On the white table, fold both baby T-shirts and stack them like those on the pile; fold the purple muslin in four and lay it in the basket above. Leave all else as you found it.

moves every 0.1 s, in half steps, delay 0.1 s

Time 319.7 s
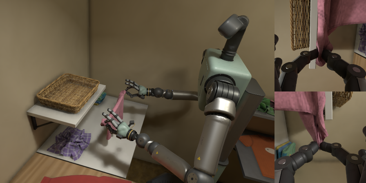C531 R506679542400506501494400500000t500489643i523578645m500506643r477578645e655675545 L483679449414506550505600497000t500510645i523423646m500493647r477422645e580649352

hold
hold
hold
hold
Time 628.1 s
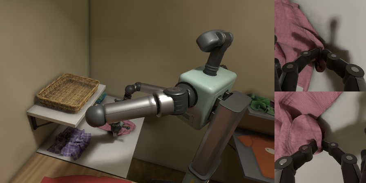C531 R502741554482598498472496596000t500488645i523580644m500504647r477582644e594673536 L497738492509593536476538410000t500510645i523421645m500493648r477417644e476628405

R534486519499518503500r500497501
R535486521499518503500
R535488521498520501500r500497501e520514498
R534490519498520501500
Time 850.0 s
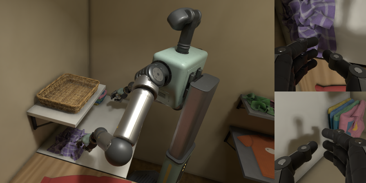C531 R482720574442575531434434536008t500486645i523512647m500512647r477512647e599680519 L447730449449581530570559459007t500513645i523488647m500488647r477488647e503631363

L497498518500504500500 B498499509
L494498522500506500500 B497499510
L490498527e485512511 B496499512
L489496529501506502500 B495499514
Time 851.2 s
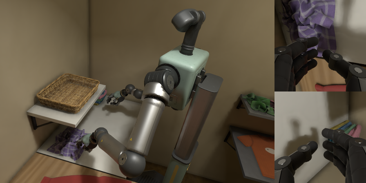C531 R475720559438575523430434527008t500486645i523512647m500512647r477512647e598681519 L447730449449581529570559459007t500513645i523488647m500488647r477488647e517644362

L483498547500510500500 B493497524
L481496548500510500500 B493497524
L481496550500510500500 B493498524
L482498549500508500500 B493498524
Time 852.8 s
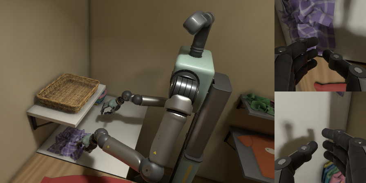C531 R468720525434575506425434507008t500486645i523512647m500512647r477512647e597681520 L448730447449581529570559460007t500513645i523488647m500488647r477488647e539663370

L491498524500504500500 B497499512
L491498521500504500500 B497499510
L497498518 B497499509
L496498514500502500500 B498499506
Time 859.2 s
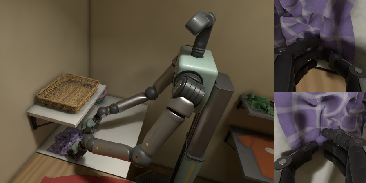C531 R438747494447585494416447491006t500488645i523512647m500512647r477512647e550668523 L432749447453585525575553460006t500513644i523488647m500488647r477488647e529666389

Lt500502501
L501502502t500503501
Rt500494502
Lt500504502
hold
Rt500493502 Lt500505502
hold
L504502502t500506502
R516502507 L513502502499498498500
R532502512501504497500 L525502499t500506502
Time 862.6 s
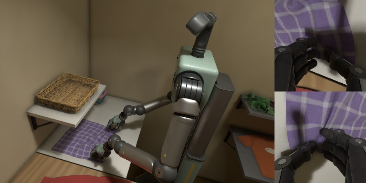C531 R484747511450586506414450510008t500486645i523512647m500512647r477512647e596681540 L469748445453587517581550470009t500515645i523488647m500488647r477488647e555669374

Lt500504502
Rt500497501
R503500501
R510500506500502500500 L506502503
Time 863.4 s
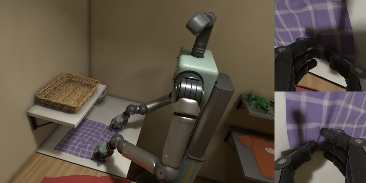C531 R489748514451587507414451512008t500486645i523512647m500512647r477512647e599681542 L473748446453587517582550471008t500514645i523488647m500488647r477488647e556669373

R524500518501502502500 L518502511500498500500t500503501
R524500518501504502500 L518502511498498501500
R523502519 L520502511498498501500
R522502518500502500500 L519502510500498500500t500502501
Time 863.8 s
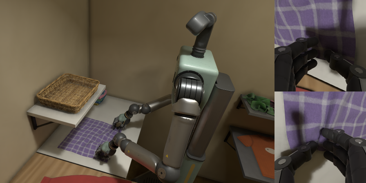C531 R493748518451587508415450514008t500486645i523512647m500512647r477512647e604680545 L476748449453587516582550472009t500515645i523488647m500488647r477488647e558669374

R524502518500502500500 L519502510500498500500
R524500518500504500500 L519502510500498500500
R524500518 L518500511
R523502517500502500500 L518500511500498500500
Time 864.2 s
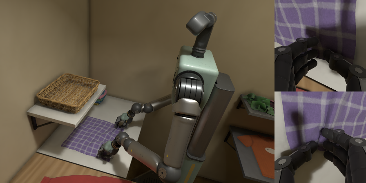C531 R498748522451587509415450515008t500487645i523512647m500512647r477512647e608679547 L480749451453587515583550474007t500514645i523488647m500488647r477488647e559669374

R522502518500502500500 L518502511
R517502513500502500500 L513502506
Rt500496501
hold
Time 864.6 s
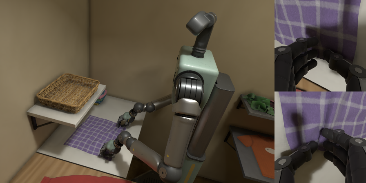C531 R501748525451586510415450517007t500487645i523512647m500512647r477512647e612678548 L483749452453587515583550474007t500513645i523488647m500488647r477488647e560670374

hold
L502500499
B499500500
B498500500
Rt500495502 B497500500
B496500500
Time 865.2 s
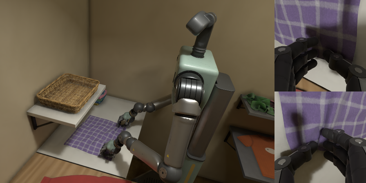C531 R502748525451587510415450517007t500487644i523512647m500512647r477512647e613678548 L483749452453587515583550474007t500513645i523488647m500488647r477488647e560670374

B494500500
B493500500
B492500500
B492500500
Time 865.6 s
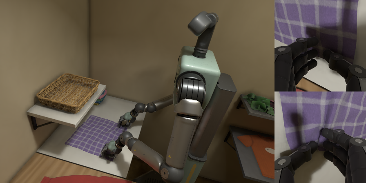C531 R504748524451586510415450517007t500487645i523512647m500512647r477512647e615678548 L485749452453587515583550474007t500513645i523488647m500488647r477488647e562670374

B491500500
B491500500
B490500500
B490500500
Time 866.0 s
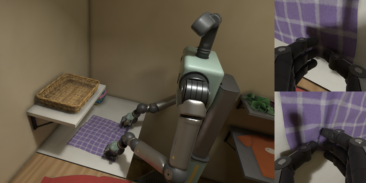C531 R508748523451586510415450517007t500487645i523512647m500512647r477512647e619678547 L489749451453587515583550474007t500513645i523488647m500488647r477488647e566670373

B489500501
B489500501
B489500500
B490500500
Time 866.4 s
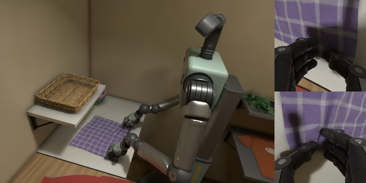C531 R512748522451586510415450517007t500487645i523512647m500512647r477512647e623678546 L494749449453587515583550474007t500513645i523488647m500488647r477488647e571670372

B490500500
B490500500
Rt500495502 B491500500
B492500500
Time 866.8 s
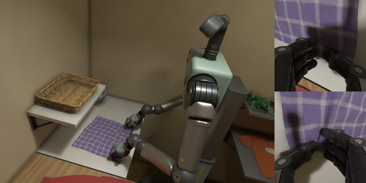C531 R516748521451586510415450517007t500487645i523512647m500512647r477512647e627678545 L498749449453587515583550474007t500513645i523488647m500488647r477488647e575670371

B493500500
B493500500
B494500500
B495500500
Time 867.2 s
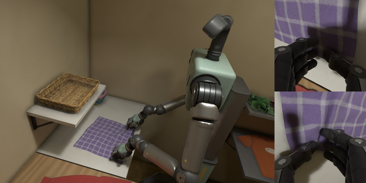C531 R519748520451586510415450517007t500487645i523512647m500512647r477512647e631678544 L501749448453587515583550474007t500513645i523488647m500488647r477488647e578670370

B496500500
hold
hold
B496500500
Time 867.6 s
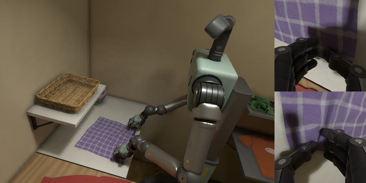C531 R521748520451586510415450517007t500487645i523512647m500512647r477512647e632678544 L503749447453587515583550474007t500513645i523488647m500488647r477488647e580670370

B486500500
Lt500504502 B479500500
Lt500505502 B483500500
hold
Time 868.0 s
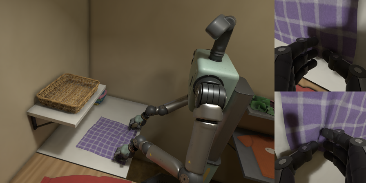C531 R525748519451587510415450517006t500488644i523512647m500512647r477512647e637678543 L507749446453587515583549474006t500512644i523488647m500488647r477488647e585670368

Lt500504501
hold
R492504502 Lt500502501
Lt500502501
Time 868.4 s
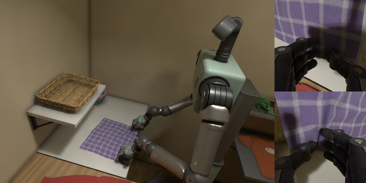C531 R528748518451586510415450517008t500486645i523512647m500512647r477512647e639678542 L509748446452587515583550474008t500515645i523488647m500488647r477488647e586670368

hold
hold
Lt500503501
hold
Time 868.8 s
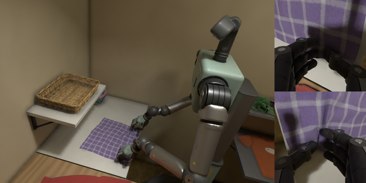C531 R528748518451586510415450517008t500486645i523512647m500512647r477512647e639678542 L509749446453587515583550474008t500514645i523488647m500488647r477488647e586670368

Rt500496501
R500500500
R503500501500500504500 L504500500
R506500499502500511500 L508500498
R511500498504500514500t500497501 L511500498501500502500
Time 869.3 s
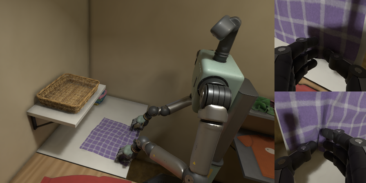C531 R527747518450586510416449517009t500485645i523512647m500512647r477512647e639678542 L509749446453587515583550474007t500514645i523488647m500488647r477488647e586670368

R512500497503500517500t500498501 L512500497
R514500496502500515500 L514500496
R514500496 L512500497499498503500
R512502497501502506500 L513502499
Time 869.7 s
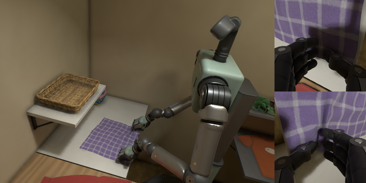C531 R529747518441580511422440516009t500486645i523512647m500512647r477512647e643677544 L511749445452586515583550475007t500514645i523488647m500488647r477488647e587669367

R511502498501502506500t500498501 L513500499
R512500497t500498501 L512500497501500502500t500503501
R513500499502500503500 L512502497
R513500499501500506500 L512502497
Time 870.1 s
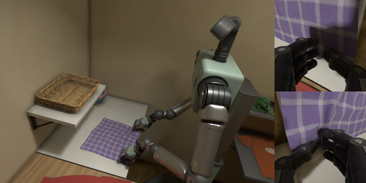C531 R531748518439578512424437516008t500486645i523512647m500512647r477512647e645676544 L513749445451586515582552475007t500513645i523488647m500488647r477488647e588669366

R513502499501502506500 L514500496501498502500
R512500497 L514500496
R512500497500500504500 L512500497t500504501
R511500498500500504500 L509500499
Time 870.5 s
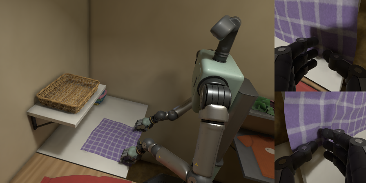C531 R534748517436576514426435516007t500487645i523512647m500512647r477512647e647676544 L516749444450585515582552477007t500513645i523488647m500488647r477488647e589668364

hold
hold
hold
R502488499t500494501i500503500m500503500r500503500 L504490500t500508501i500497500m500496500r500496500
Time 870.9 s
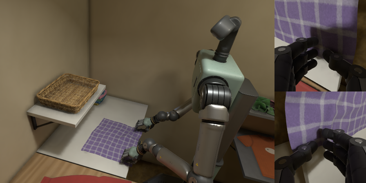C531 R535748517435574514427433516007t500487645i523512647m500512647r477512647e648675544 L517749444450585515582553477007t500513644i523488647m500488647r477488647e590668364

R506478499t500489501i500507500m500507500r500506500 L509480499499500503500t500512501i500493500m500493500r500493500
R517482497502500503500t500489500i500510500m500510500r500509500 L519480496502500511500t500512501i500490500m500490500r500490500
R527490494501498506500t500490499i500511500m500511500r500511500 L532488491506502518500t500510500i500489500m500489500r500489500
R531494494501498506500t500490499i500512500m500512500r500512500 L541494488506502522500t500509500i500488500m500488500r500488500
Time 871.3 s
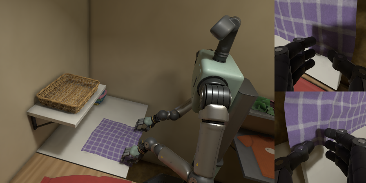C531 R536745517434574514428433516021t500479646i523517647m500517647r477517647e650675544 L518746444447584515580555477022t500523645i523482647m500482647r477483647e590667362

R532494495501500506500t500490499i500512500m500512500r500512500 L540494489507502524500t500509499i500488500m500488500r500488500
R529494495501498506500t500492500r500509500 L538494490506502522500
R529498495501498506500 L535496489506500522500
R522504494503500510500 L527504491506500518500
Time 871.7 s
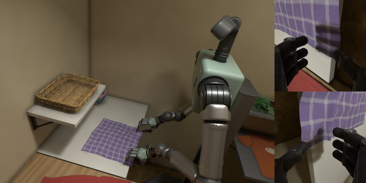C531 R543744515431571514431429514045t500468645i523531647m500531647r477531647e655672545 L526745441435573520570568478045t500532645i523469647m500469647r477469647e596664359

R519512496503500512500 L520512495504500514500
R512514497503500512500 L512514497503500512500t500501500
R512514497503500512500 L513516499504500511500
R514514496503500512500 L513516499504500511500
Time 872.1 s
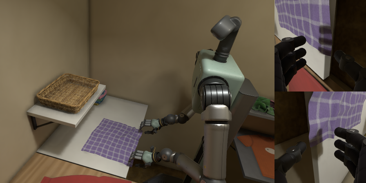C531 R546745514425565515436424512049t500466645i523533647m500533647r477533647e658671544 L531746439427565522562576480049t500534645i523467647m500467647r477467647e601665360

R514516496502500511500 L512514497504500511500
R506516499501500509500 L506514499503500510500
R498514501502500508500 L500514500502500508500
R494514501501500506500 L497514502501500506500
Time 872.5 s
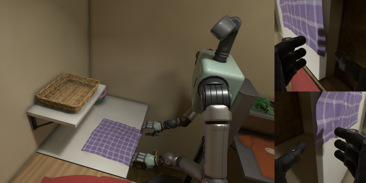C531 R549749514420558516443419512049t500466645i523533647m500533647r477533647e659671543 L533749439422558524555582483049t500534645i523467647m500467647r477467647e604666362

R495514503501500506500 L495514503501500506500
R495514503501500506500 L495514503501500506500
R496512500501500506500 L497512502502500503500
L498508501501500502500
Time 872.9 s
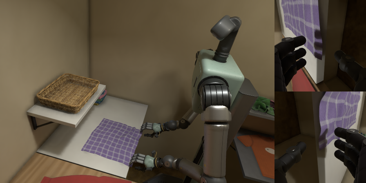C531 R547752514418554517447416510049t500466645i523533647m500533647r477533647e657673541 L531753439419554525551584484049t500534645i523467647m500467647r477467647e604668365

R500502500
hold
R501500502
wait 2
R500500500 L499500498
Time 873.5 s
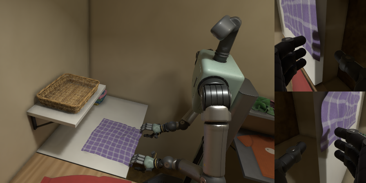C531 R547753514417553517448415510049t500466645i523533647m500533647r477533647e657673540 L531754440419553525550585484049t500534645i523467647m500467647r477467647e604669366

R498500501
L497500499
R501500502
hold
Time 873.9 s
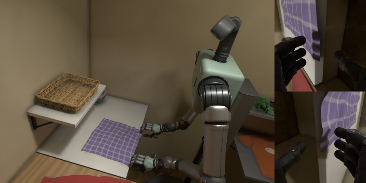C531 R546753514417553517448415510049t500466645i523533647m500533647r477533647e656673540 L531754439419553525550585484049t500534645i523467647m500467647r477467647e604669366

hold
R494500501499500494500 L495498503500500496500
R486500504497500490500 L488498507497500490500e481498495
R481498504497500488500 L484498509496500489500
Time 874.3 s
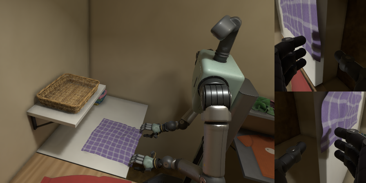C531 R546753515418555516446417511049t500466645i523533647m500533647r477533647e656673540 L530754440420555525552584484049t500534645i523467647m500467647r477467647e604669366

R483500503497500488500 L487498510496500489500
R483498503497500488500 L486498508496500489500
R483498503497500488500 L486498508497500488500
R483498503497498488500 L486496508497500488500
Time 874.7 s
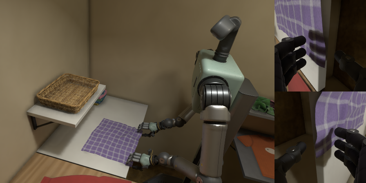C531 R542753515424563515438422512049t500466645i523533647m500533647r477533647e654674542 L527754442425562523559578481049t500534645i523467647m500467647r477467647e600669365

R485498502497500488500 L486496508496500489500
R492498502498500492500e489504509 L492498507498500492500
hold
hold
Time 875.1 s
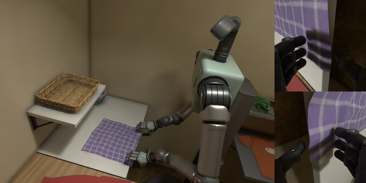C531 R539753516428568514433427513049t500466645i523533647m500533647r477533647e651675543 L524754443430568522565573480049t500534645i523467647m500467647r477467647e597669365

L502498499
hold
hold
Rt500504500i500496500m500496500r500496500 L502500499t500497500i500504500m500504500r500504500
R504502500t500505500i500495500m500495500r500495500 L503502498t500495500i500505500m500505500r500506500
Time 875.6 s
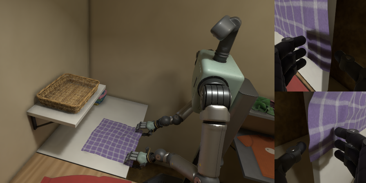C531 R539753516428568514433427513049t500466645i523533647m500533647r477533647e651675543 L524754443430568522565573480049t500534645i523467647m500467647r477467647e597669365

Rt500505500i500495500m500495500r500495500 Li500505500m500506500
R506500499t500505500i500495500m500494500r500494500 L506500499t500495500i500505500m500506500r500506500
Rt500505500i500495500m500494500r500494500 L506498499t500495500i500505500m500506500r500506500
R506498499t500506500i500495500m500494500r500494500 L506498499t500495500i500505500m500506500r500506500
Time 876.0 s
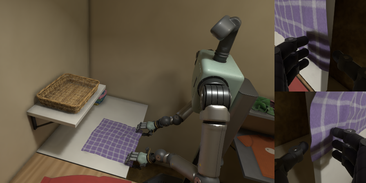C531 R540753515428568514433427513039t500471645i523527647m500527647r477528647e651675543 L525754443430568522565573480039t500530645i523472647m500473647r477473647e597668365

R506498499t500506500i500495500m500494500r500494500 L506500499t500495500i500505500m500506500r500506500
R506500499t500505500i500495500m500494500r500494500 Lt500495500i500505500m500506500r500506500
R504500500t500505500i500495500m500494500r500494500 L504498500t500495500i500505500m500506500r500506500
R504500500t500505500i500495500m500494500r500494500 L504498500t500495500i500505500m500506500r500506500
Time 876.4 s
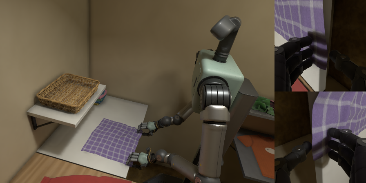C531 R541753515428568514433427513026t500477645i523522647m500520647r477520647e652674543 L526754442430568522565573480027t500525645i523478647m500480647r477480647e598668364

R504498500t500505500i500495500m500494500r500494500 L506500499t500495500i500505500m500506500r500506500
R507500500t500505500i500495500m500494500r500494500 L506500499t500495500i500505500m500506500r500506500
R507500500t500505500i500495500m500493499r500493499 L506500499t500495500i500505500m500507499r500507499
R506500499t500505500i500495500m500492499r500493499 L506500499t500495500i500505500m500508499r500508499
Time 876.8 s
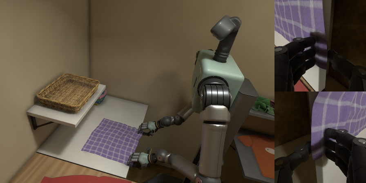C531 R542753515428568514433427513016t500482645i523516647m500516648r477516648e653674543 L527754442430568522565574480017t500519645i523484647m500485648r477485648e598668364

R506500499t500505500i500494500m500492499r500493499 L508500498t500495500i500506500m500508499r500508499
R508500498t500505500i500494500m500492499r500493499 L508498498t500495500i500506500m500508499r500508499
R509500499t500505500i500494500m500492499r500493500 L508498498t500495500i500506500m500508499r500508499
R509500499t500505500i500493499m500492499r500493499 L506500499t500495500i500506499m500508498r500508498
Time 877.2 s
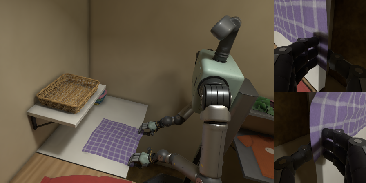C531 R542752515428568514434426513006t500487645i523512647m500512648r477511647e653674543 L527753442429567522565574480007t500514645i523490647m500489648r477489648e599668364

Rt500505500i500492499m500491499r500493499 Lt500495500i500506499m500508498r500508498
Rt500505500i500493499m500491499r500492499 L504502500499500498500t500495500i500506500m500503499r500508499
R503504501501500497500t500506500i500493499m500496498r500492499 Lt500495500i500506500r500503499
Rt500507499i500493499r500496499 Lt500494499
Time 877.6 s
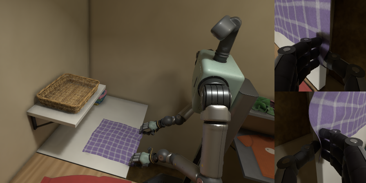C531 R543751515428568514434426513000t500491646i523507648m500508649r477507648e654673544 L528752442429567522564574480001t500510645i523494647m500492648r477494648e599668363

Rt500509496i500494497m500490496r500493497 Lt500494499i500503498
Rt500514493i500490496m500484495r500489495 L502506499i500504498m500504498r500503499
Rt500519489i500487494m500481493r500487494 Lt500493497i500508497m500508497r500506498
Lt500487493i500512495m500512495r500510496
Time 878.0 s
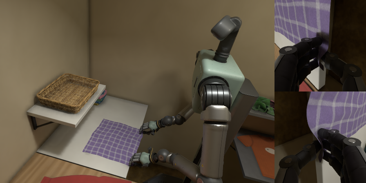C531 R543751515428568514434426513000t500494646i523505648m500509649r477505648e654673544 L528752442430567522565574480000t500507646i523494648m500490648r477494648e599667363

Lt500483490i500514494m500515494r500512495
hold
hold
Ri500498499
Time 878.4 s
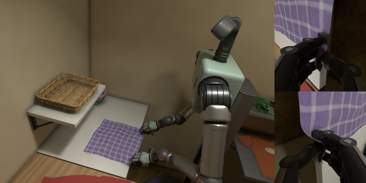C531 R543751515428568514434426513000t500495645i523495643m500509650r477503647e654674543 L528752442429567522564574481000t500505644i523497647m500490648r477497647e599667363

Lt500485492
hold
R503506501 L503504498
R499490505 L500490500498500497500
R494474510 L495472503497500495500
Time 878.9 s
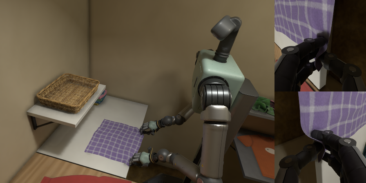C531 R543751515428568514433427513000t500495645i523495643m500509650r477502647e654674543 L528751442430568522565574480000t500504644i523502645m500490648r477499646e599667363

R485466513498500497500t500517491 L485462506
R479464512 L478464506498500497500
R475466510500500496500 L473466506498500497500
R475468510499500494500 L473466506498500497500e475494493
